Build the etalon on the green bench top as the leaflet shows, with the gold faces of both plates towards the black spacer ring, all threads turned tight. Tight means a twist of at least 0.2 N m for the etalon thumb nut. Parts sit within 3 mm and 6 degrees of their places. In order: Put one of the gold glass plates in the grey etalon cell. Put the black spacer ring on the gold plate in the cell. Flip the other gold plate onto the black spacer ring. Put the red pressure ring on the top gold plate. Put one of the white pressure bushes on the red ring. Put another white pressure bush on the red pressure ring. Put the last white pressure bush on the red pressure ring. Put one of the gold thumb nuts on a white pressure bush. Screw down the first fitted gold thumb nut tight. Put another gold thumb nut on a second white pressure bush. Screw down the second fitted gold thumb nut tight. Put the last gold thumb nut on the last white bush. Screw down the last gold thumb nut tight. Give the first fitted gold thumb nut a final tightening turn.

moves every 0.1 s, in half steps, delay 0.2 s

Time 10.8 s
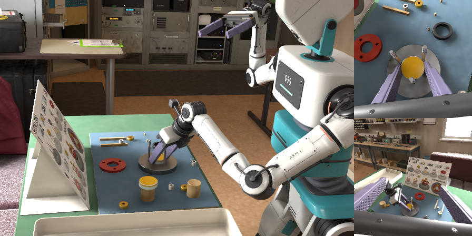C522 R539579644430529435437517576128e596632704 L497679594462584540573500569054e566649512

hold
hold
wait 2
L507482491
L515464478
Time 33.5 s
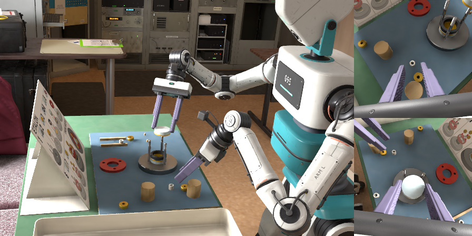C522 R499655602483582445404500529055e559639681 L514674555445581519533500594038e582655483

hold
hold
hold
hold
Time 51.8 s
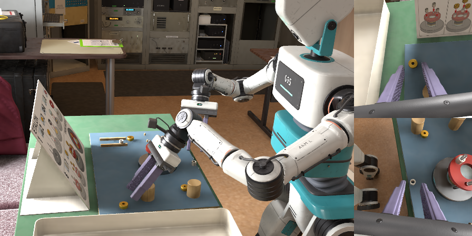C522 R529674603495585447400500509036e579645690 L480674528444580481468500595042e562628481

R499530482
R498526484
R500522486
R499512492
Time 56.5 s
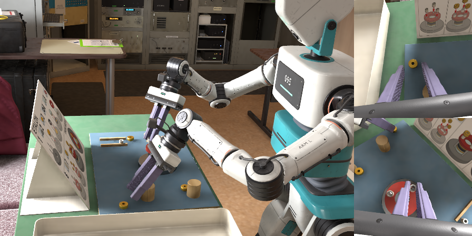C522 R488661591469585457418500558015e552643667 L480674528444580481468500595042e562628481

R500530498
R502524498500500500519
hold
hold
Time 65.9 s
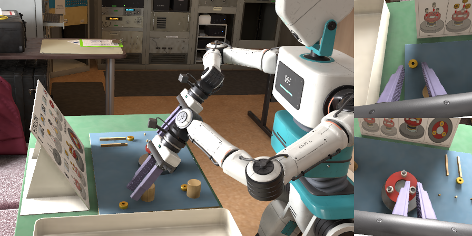C522 R497662601438578486479500598015e548607685 L480674528444580481468500595042e562628481

hold
hold
hold
hold
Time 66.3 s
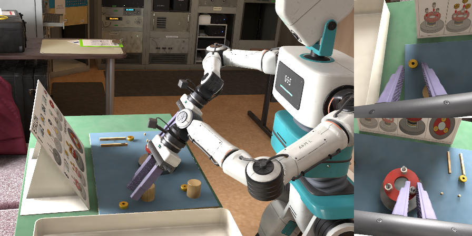C522 R497665601438578486479500598015e549608685 L480674528444580481468500595042e562628481

R500500500
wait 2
L490514497
L481528493
L477532493
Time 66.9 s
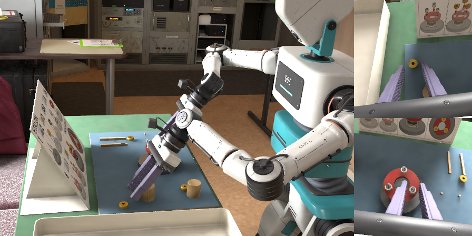C522 R497665601438578486479500598029e549608685 L479674528444580481468500595042e562629481

L479528493
L483524494
L486520496
L492512499
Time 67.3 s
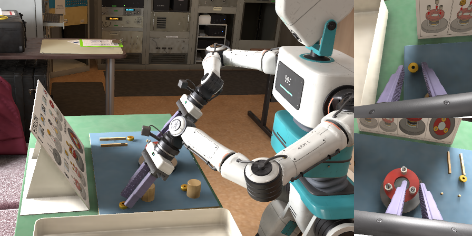C522 R497665601438578486479500598029e548608685 L475680527444581481468500595042e562630482

hold
hold
R500478500e498484500 L500500500500500500470
R499454506e501468506
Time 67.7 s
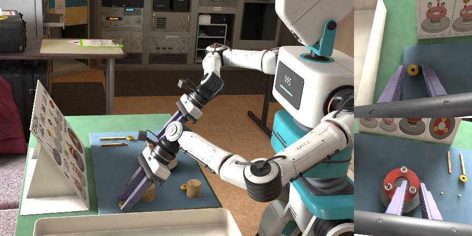C522 R497665601438578486479500598029e548608685 L473683526444580481468500595042e562631483

R494444525500492498500e524468530
R491446551500484498500e554472558
R487462575500478498500e579474572
R485484589503474496500
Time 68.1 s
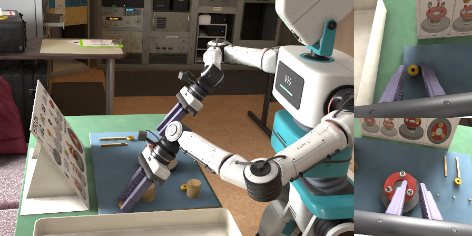C522 R496655605439578484475500597029e554602692 L473683526444581481468500595025e562631483

R484494597503472496500
R484494597503472496500
R486496597503472496500
R486496597503470496500 L500496500
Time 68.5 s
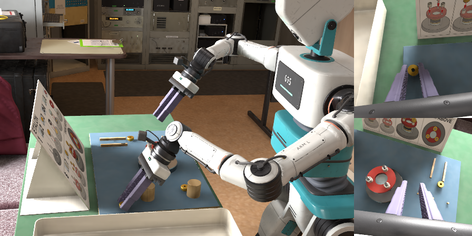C522 R493651625446580474456500590029e575599706 L473683526444581481469500595025e562631483

R486496597503470496500 L502478502
R485500589502474498500 L507458511500506500500
R483510560502480498500 L519448539500520500500
R484518530502488498500 L529444567500532500500
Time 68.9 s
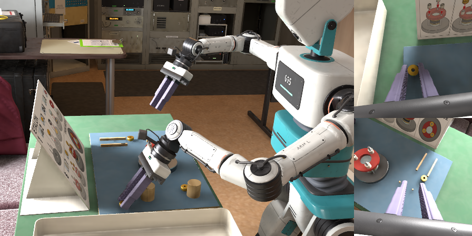C522 R490650647455581464438500578029e586598710 L474680527443580482469500595025e561629483

R490516511 L535446582500538500500
R498506502500498500500 L538450586500540500500
L540450586500542500500
L540452586500542498500
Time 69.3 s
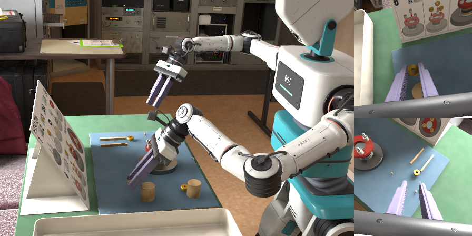C522 R487653653458582461432500573029e584599709 L480668542440580496494500600025e560625482

L538454586500540498500
L538456586500538500500
L539466582500532500500
L537480578502524498500
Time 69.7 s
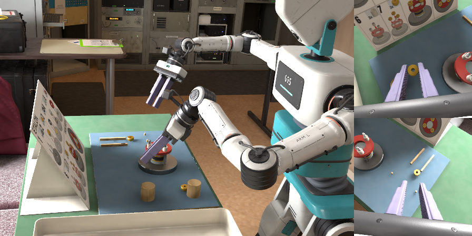C522 R487653653458582461432500573029e584599709 L489657561442580514525501597025e557621485

L532494573502518500500
L529502567500512500500
L522508556500506500500
L516510541
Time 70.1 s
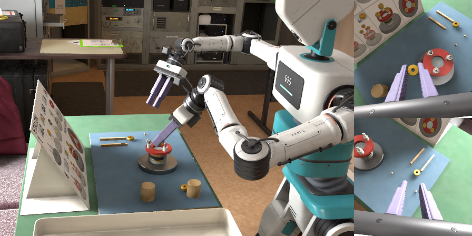C522 R487653653458582461432500573029e584599709 L497654578446580524541500591025e553621494

L509508521
hold
L502500500500502500500
hold
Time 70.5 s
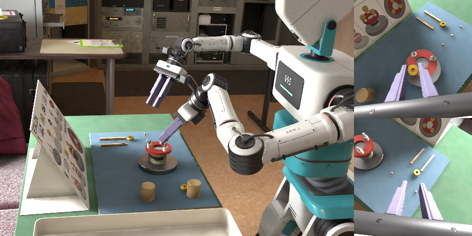C522 R487653653458582461432500573029e584599709 L500656585446580525542500591025e552621498

hold
L502506512
L507512521
L506516517
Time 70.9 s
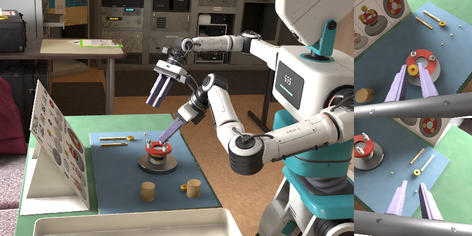C522 R487653653458582461432500573029e584599709 L500656586446580525543500590025e552622499

L501518506
R500500500 L502518500
L502516500
L500510500
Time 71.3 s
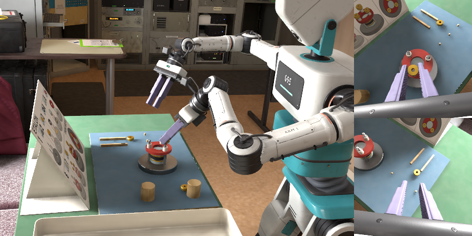C522 R487653653458582461432500573029e584599709 L501659589446580525543501590025e552623500

L500504500500500498500
hold
hold
L500502500500500500516
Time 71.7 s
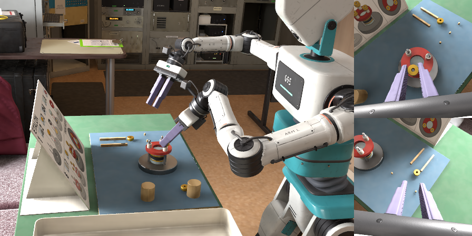C522 R487653653458582461432500573029e584599709 L501661589446580525543500590025e553624500

hold
hold
hold
hold
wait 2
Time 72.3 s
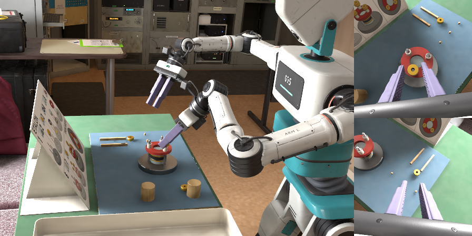C522 R487653653458582461432500573029e584599709 L501661589446581525543500590041e553624500

hold
R500484500507486507500 L512480488
R501470496518468515500 L522464471
R505472477529448520500 L519468438
R511484453539432522503 L509480408500500498500
R513496437546422521500 L505486394
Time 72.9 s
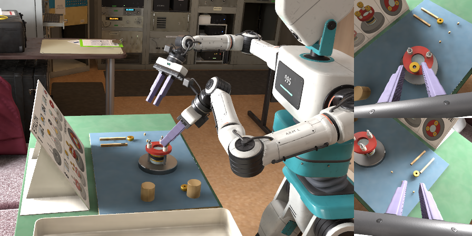C522 R488649652459582461421488560029e583598709 L504656584446580526543500590041e554622493

R516504430548418519504 L503488391498502498500
R518506428546416517500 L503488391498502498500
R519508426544414514500e431482462 L503488391498502498500e559482411
R517508424541412512500 L503490391e564478418
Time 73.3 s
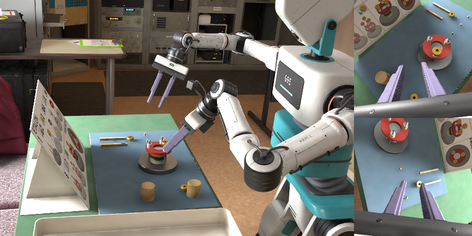C522 R491649638467589469407464496033e570598704 L505653561447581526544500590041e564621472

R517506426539410510503 L502492399
R519508426538408505500 L494504428500500498500
R519506426534408505500 L488516458
R517506426530408502500 L491514481
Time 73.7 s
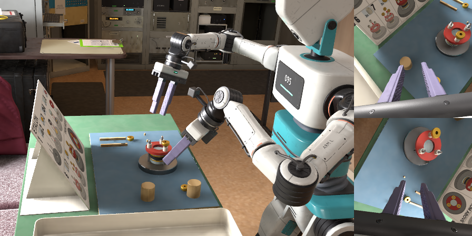C522 R495650621478595479438469428036e554595692 L506651538448581526545500589041e577618457

R518506428528406500500e440484423
R519506426525406495500e447482420
R517504426521406495504
R516504430519408493500
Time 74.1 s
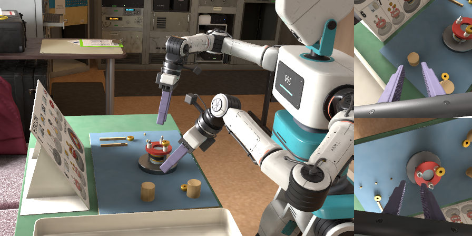C522 R499651605489599490503490401036e541592675 L504653534448582526545500589041e579618456

R517506438515418492500
R512518455509442493500
R506528475505466497500
R501520490502486498500
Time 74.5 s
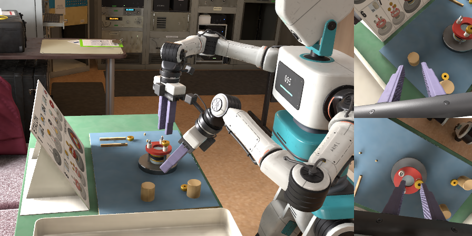C522 R502653590499600499563500422040e534592658 L504653534448582526545500589041e579618456

R500506498
R500500500
hold
hold
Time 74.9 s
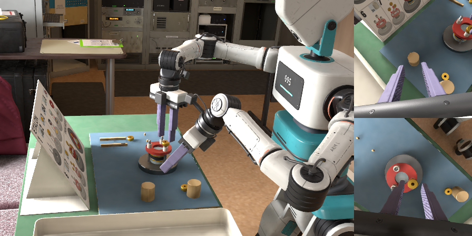C522 R503656588500600501570500429040e533593656 L504653534448582526545500589041e579618456

hold
R500512500
R500524500500498500500
R500528502
R498526502498500502473
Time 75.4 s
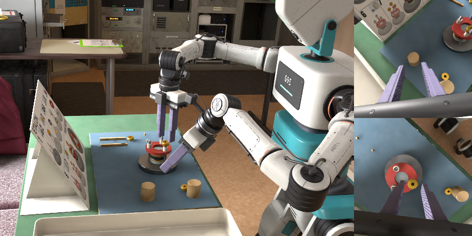C522 R503658588500600500570500429040e533594656 L505653534448582526545500589041e579618456

hold
R500504500500500500500
hold
hold
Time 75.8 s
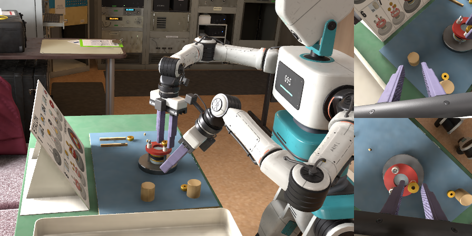C522 R502662588499600499571500429040e533596657 L504653534448582526545500589041e579618456

hold
R500500500500508500500
R500502500500544500500
R500502500500582500500
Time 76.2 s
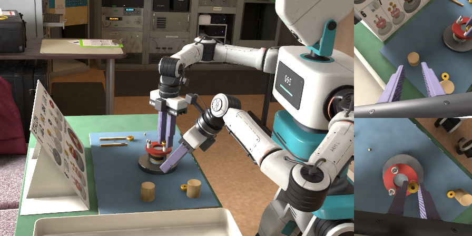C522 R502662588500600500570500429025e533596657 L504653534448582526545500589041e579618456

R500502500500600500500
R500502500500604500500
R500502500500604500500e500496500
R500502500500602500500
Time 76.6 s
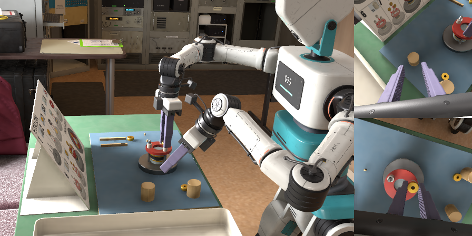C522 R502662588500600500515500401025e533596657 L504653534448582526545500589041e579618456

R500502500500602500500
R500502500498604500500
R500502498498604500500e500496500
R500502498500604500500
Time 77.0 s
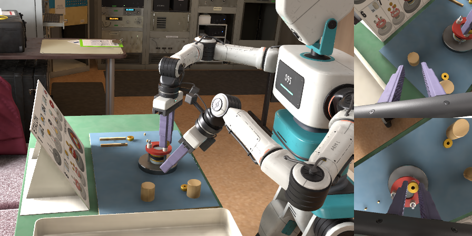C522 R502662588500600500440500420025e533595657 L505653534448582526545500589041e579618456

R500502498500604500500
R500502498498602500500
R498502498498602500500
R498502498500604500500
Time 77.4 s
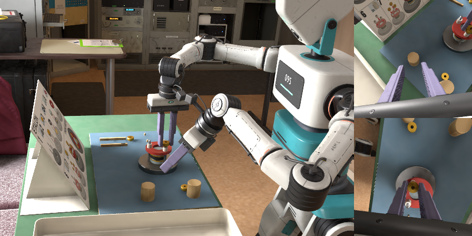C522 R503662588500600500401500487025e533595657 L505653534448582526545500589041e579618456

R498502498500604500500e500492498
R498502498500604500500
R498502498500604502500
R498502498500604502500
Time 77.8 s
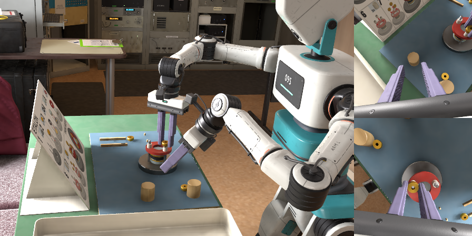C522 R503662588500600500421500562025e533594657 L505653534448582526545500589041e579618456

R498502500498602500500
R498502500498602500500
R496502499500604502500
R496502499500604500500
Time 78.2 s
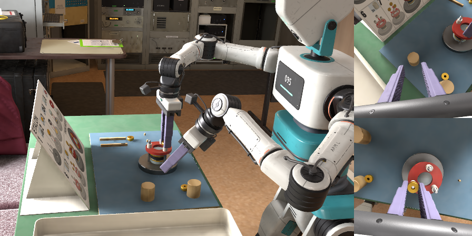C522 R503663588500600500489500599025e533593657 L505653534448582526545500589041e579618456

R498502500500604500500
R498502500500604500500e502490502
R498502500500604500500
R498502502500604500500
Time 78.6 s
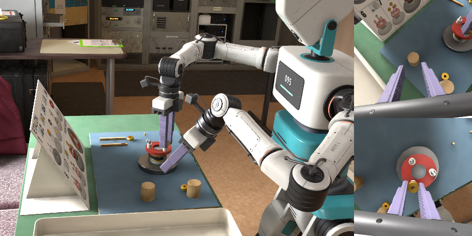C522 R503663588500600500564500577025e533592657 L505653534448582526545500589041e579618456

R498502502500604500500
R498502502500596500510
R498502502502558500500
R498502502502520500500
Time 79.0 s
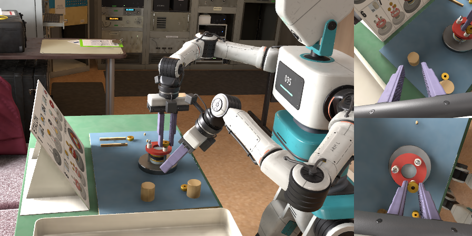C522 R503663588500600499598500518025e533592657 L505653534448582526545500589041e579618456

hold
R500500498500492500500
R500500498500454500500
R500500500500414500500
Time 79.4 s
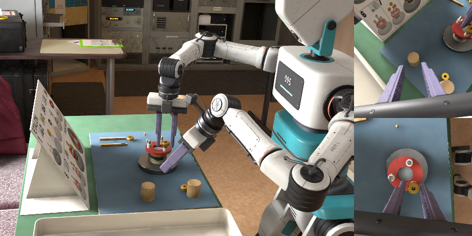C522 R502663588500600500600500492035e533592657 L504653534448582526545500589041e579618456

R500500500500396500500
R500500500500394500500
R500500500500394500500
R500498500500392500500
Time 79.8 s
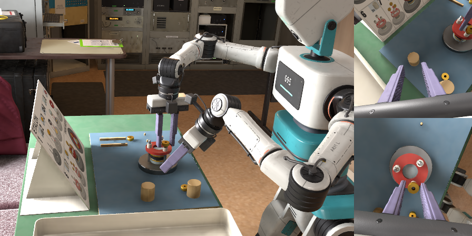C522 R502663588500600500584500554035e533593657 L504653534448582526545500589041e579618456

R500500500500392500500
R500500500500394500500e500498500
R500500500500394500500
R500500500500394500500
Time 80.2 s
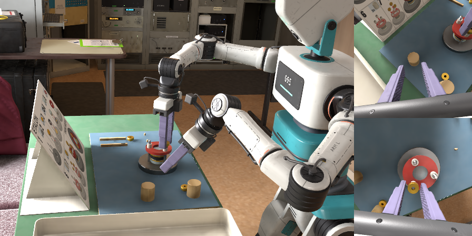C522 R502663588500600500517500598035e533593657 L504653534448582526545500589041e579618456

R502500500500394500500
R500500500500392500500
R500500500500392500500
R500500500500394500500
